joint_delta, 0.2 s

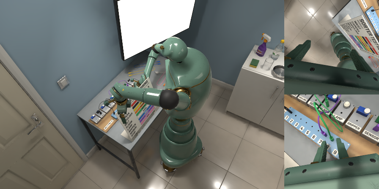R joints 44 53 -91 111 16 -60 98, 427 -216 83, 64 12 -76, 20 -98 1, 27. L joints -9 145 20 113 164 -84 55, 379 288 500, 0 0 -100, 0 -100 0, 110. Torso joints 416. Base. Camera 162 963 1487, 9 -63 -77, -99 -3 -10

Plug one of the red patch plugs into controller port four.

R533537520562584470480531 L499500500499500500500500 B500500500
